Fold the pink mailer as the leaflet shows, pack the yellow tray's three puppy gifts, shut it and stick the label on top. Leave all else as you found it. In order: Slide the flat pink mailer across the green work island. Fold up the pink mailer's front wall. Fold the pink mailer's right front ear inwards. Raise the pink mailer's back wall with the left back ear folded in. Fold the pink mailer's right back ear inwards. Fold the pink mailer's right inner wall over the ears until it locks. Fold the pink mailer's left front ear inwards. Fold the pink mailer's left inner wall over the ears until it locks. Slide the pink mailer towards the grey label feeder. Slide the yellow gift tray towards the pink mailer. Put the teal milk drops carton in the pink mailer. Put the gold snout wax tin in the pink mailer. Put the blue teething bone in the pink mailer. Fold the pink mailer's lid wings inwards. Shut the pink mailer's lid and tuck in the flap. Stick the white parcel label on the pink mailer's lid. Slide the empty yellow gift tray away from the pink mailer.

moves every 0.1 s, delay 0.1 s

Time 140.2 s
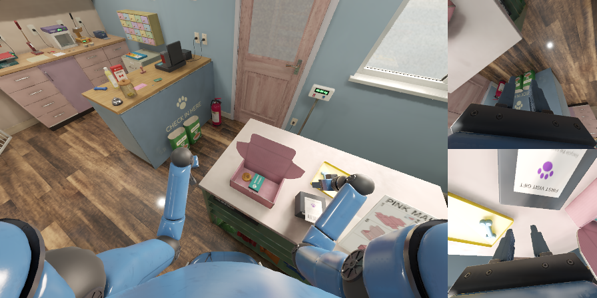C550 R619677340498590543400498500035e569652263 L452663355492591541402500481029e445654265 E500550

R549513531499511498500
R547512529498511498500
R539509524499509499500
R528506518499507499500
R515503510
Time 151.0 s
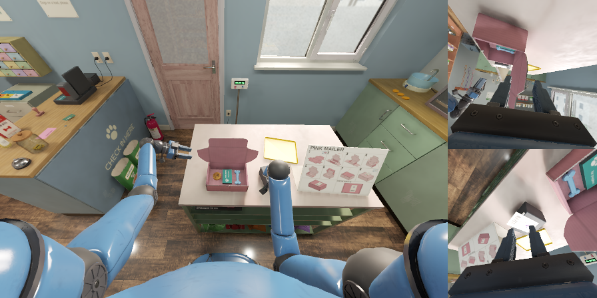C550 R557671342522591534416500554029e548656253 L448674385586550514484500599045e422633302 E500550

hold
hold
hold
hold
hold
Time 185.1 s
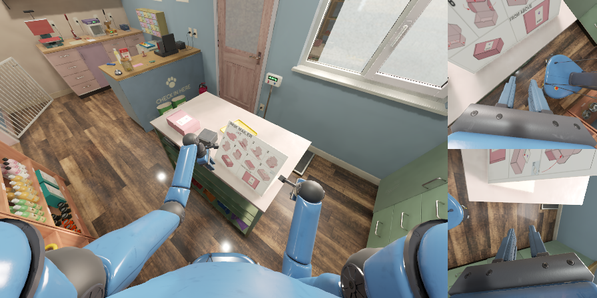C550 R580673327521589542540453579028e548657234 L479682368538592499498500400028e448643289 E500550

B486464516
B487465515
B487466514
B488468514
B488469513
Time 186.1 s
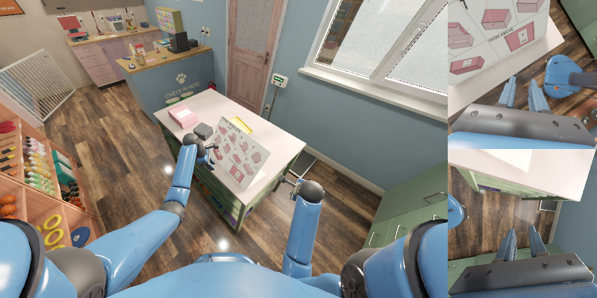C550 R580673327521589542540453579028e547657235 L479682368538592499498500400028e447643290 E500550

B492480509
B493482508
B494484507
B495486505
B496488505
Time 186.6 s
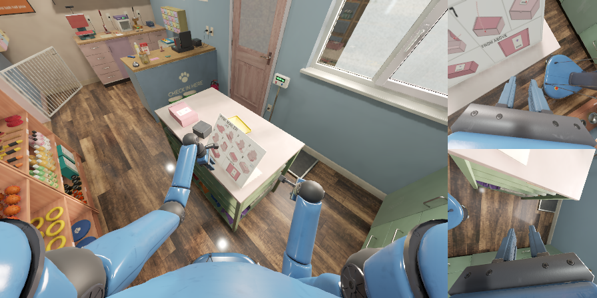C550 R580673328521588542540453579028e546657235 L479682368538592500498500400028e447643290 E500550

B496491504
B497493503
B498494502
B499496502
hold
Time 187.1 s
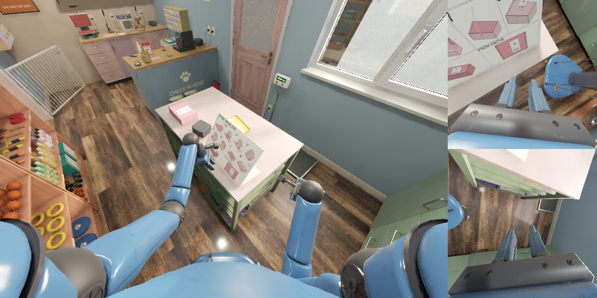C550 R580673327521588542540453579028e546657235 L479682368538592499498500400028e447643290 E500550

B500498502
B500493506
B501487511
B502482516
B503476520
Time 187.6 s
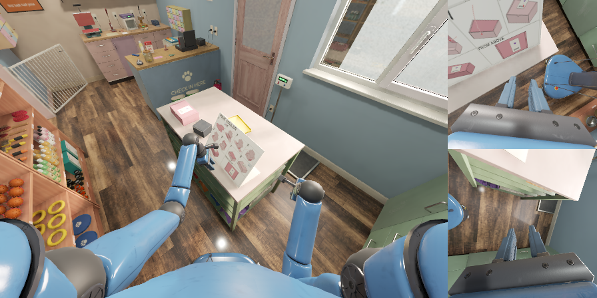C550 R581673327521588542540453579028e548657235 L480682368539592499498500400028e449643290 E500550

B504470524
B505465529
B505462533
B505458537
B506454540
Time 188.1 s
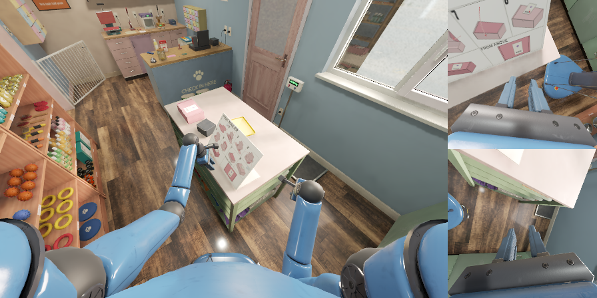C550 R580673327521589542540453579028e548657236 L479682368538592499498500400028e448643290 E500550

B508449544
B508446547
B508443549
B509441551
B510439553
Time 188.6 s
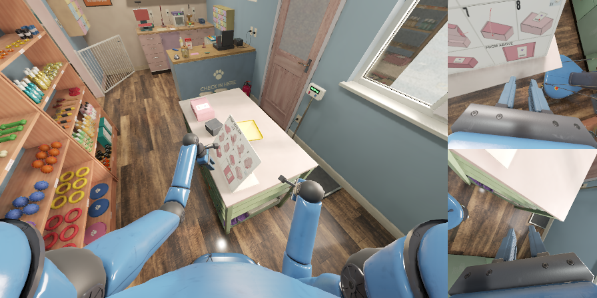C550 R580673327521588542540453579028e549657236 L479682368538592500498500400028e449643290 E500550

B510438554
B509437555
B509437555
B510437555
B510437555
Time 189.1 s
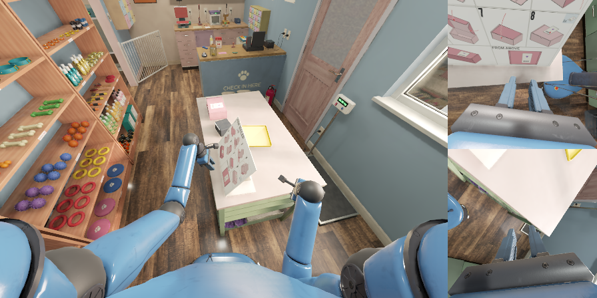C550 R580673327521588542540453579028e549657236 L479682368538592500498500400028e449643290 E500550

B510438554
B509439553
B509441551
B508443549
B508446546
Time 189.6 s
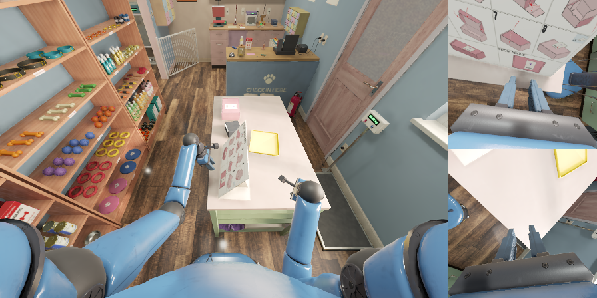C550 R580673327521589542540454579028e546657235 L479682368538592499498500400028e446643290 E500550

B507450544
B506454541
B505458537
B505462533
B505466529
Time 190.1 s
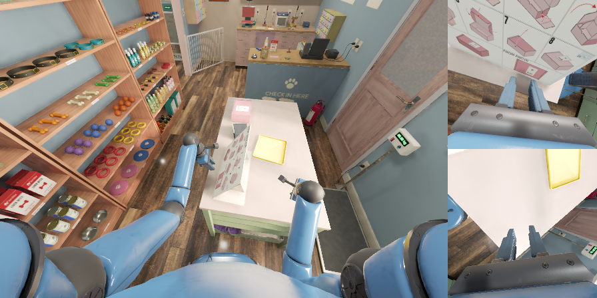C550 R580673327521589542540454579028e547657236 L479682368538592499498500400028e447643290 E500550

B504472524
B503477520
B502482515
B501487511
B500494506
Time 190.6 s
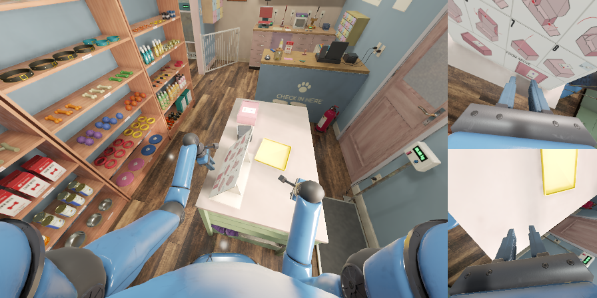C550 R580673327521589542540454579028e545657234 L479682368538592499498500400028e446643290 E500550

hold
hold
hold
hold
hold
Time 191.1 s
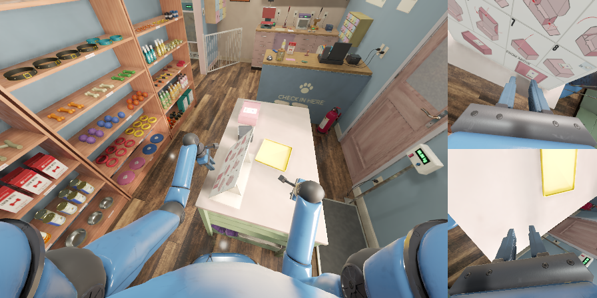C550 R580673327521588542540453579028e546657235 L480682368539592499498500400028e447643290 E500550

hold
hold
hold
hold
R499506513
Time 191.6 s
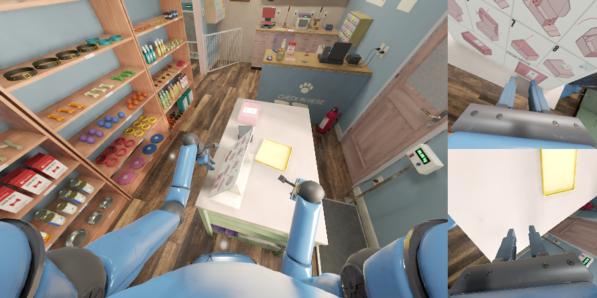C550 R580673327521589542540453579028e546657235 L479682368538592499498500400028e446643290 E500550

R500513528
R500518539
R500520545
R500521547
R499521547
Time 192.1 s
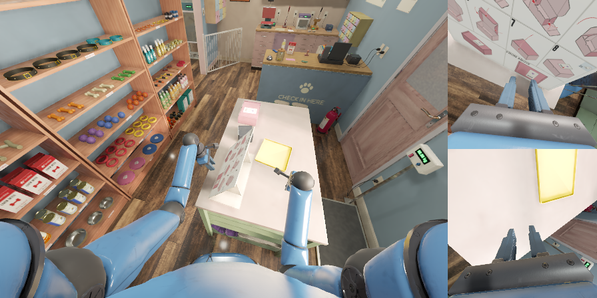C550 R580682345521589541540454579028e550657250 L479682368538592499498500400028e446643290 E500550

R498521547
R499521547
R500521547501501500500
R499522547
R499522547
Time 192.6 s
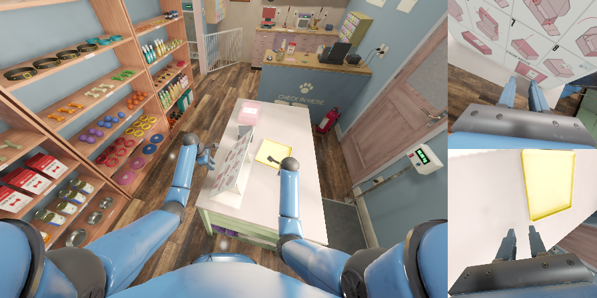C550 R580694372521589541540454579028e554652272 L479682368538592500498500400028e447643290 E500550

R499520545
R499515536
R499511525
R500505513
hold
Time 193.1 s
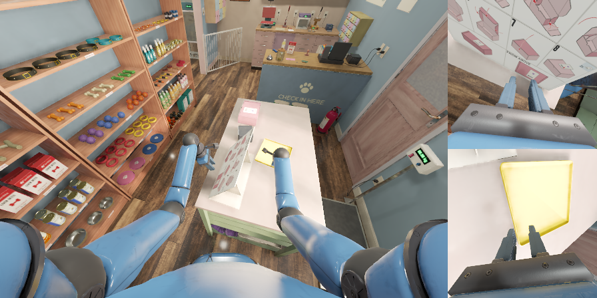C550 R579703391521589541540453579028e555644288 L479682368538592499498500400028e447643290 E500550

hold
hold
R500500500
hold
R500506500498500501496
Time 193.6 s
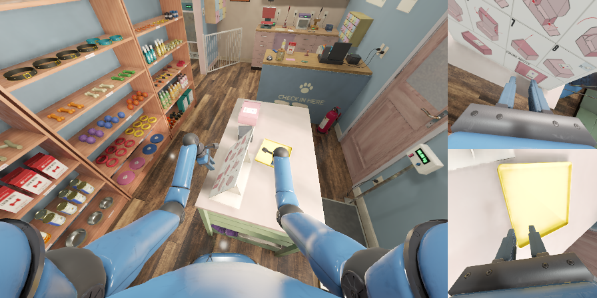C550 R580703391521588542540453579028e555645288 L479682368538592499498500400028e447643290 E500550

R500517499495500502500
R500523498494500503494
R499524497494500503500
R499521498494500503500
R500518500496500502500
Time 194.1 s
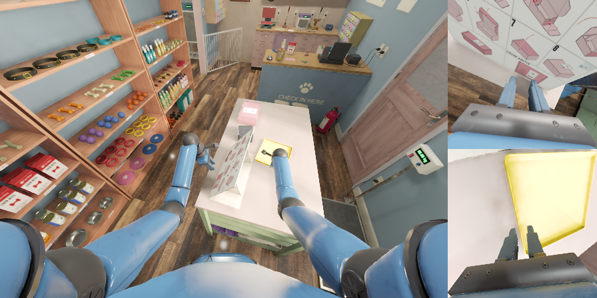C550 R579713390517593533542463583022e556641293 L479682368538592499498500400028e447643290 E500550

R500513500498500501485
R499507499
hold
R500502499
R500502499500500500497
